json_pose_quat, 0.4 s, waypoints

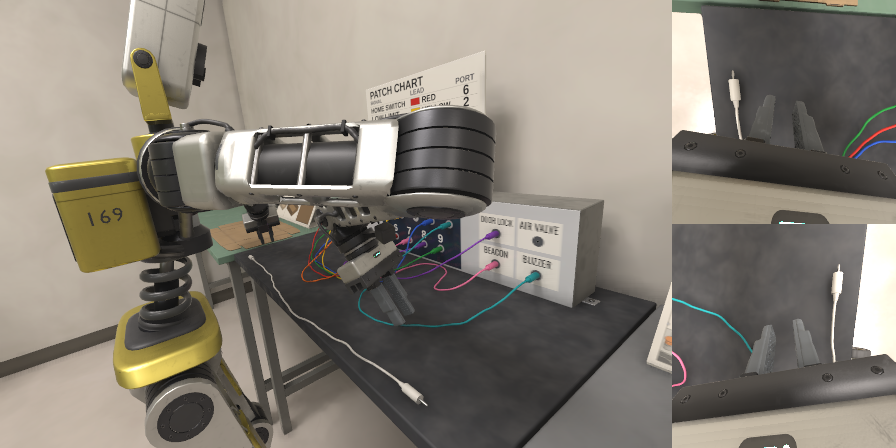R 310 -298 78, 21 -47 -85, -96 -28 -8, 23. L 306 374 70, 22 47 -85, 96 -28 9, 23. Base. Camera -5 -661 371, 48 84 -26, 85 -52 -12
{"right": {"position": [0.310, -0.298, 0.078], "rotation": [0.128, 0.765, -0.584, 0.238], "gripper": 0.023}, "left": {"position": [0.306, 0.374, 0.070], "rotation": [0.124, -0.763, -0.587, -0.242], "gripper": 0.023}, "base": [0.000, 0.000, 0.000]}

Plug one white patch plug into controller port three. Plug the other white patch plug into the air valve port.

{"right": {"position": [0.251, -0.371, 0.052], "rotation": [0.212, 0.682, -0.667, 0.213]}, "left": {"position": [0.249, 0.403, 0.053], "rotation": [0.215, -0.670, -0.679, -0.209]}}
